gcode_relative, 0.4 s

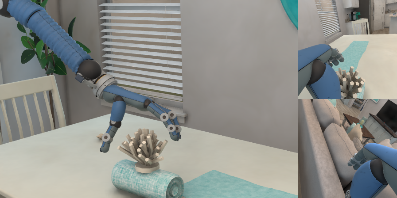R 629 104 293, 0 0 -100, 100 0 0, 154, tips 26 -17 196, 37 167 199, 7 168 200, -22 168 194. L 577 1143 182, 43 11 -90, -11 -98 -17, 154, tips 30 40 184, 37 -188 184, 7 -189 185, -22 -191 179. Camera 2025 1189 678, -97 -1 -23, 0 100 -4

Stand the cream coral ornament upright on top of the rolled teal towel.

T2 G91 G1 X0.1 Y-0.2 Z53.1 A0.0 B0.0 C0.0 S153.4
T2 M100 (thumb) -0.9 0.6 -5.6
T2 M100 (index) 0.0 -2.3 -2.7
T2 M100 (middle) 0.0 -1.1 -1.8
T2 M100 (ring) -0.1 1.3 -1.4
